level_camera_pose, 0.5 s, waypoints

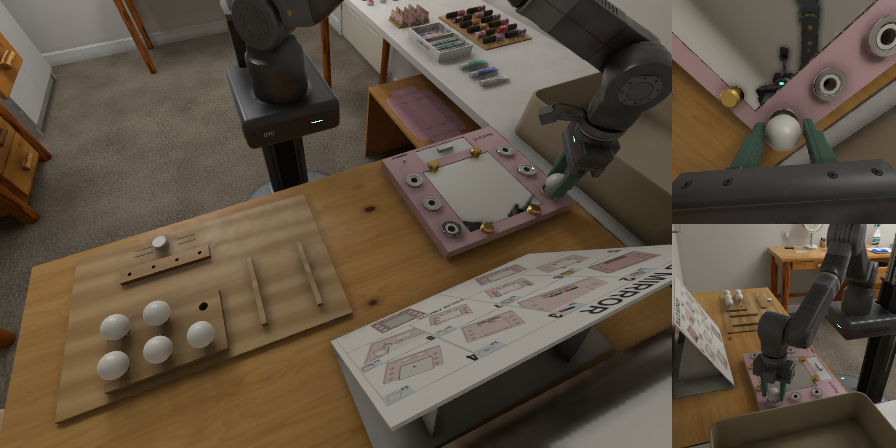R 444 492 456, 0 100 0, 26 0 97, 44. Base. Camera 553, -2 81 59, 100 3 0
R611623364500600500526500597044 B500500500

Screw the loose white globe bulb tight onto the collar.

R611623364500600501420500560044
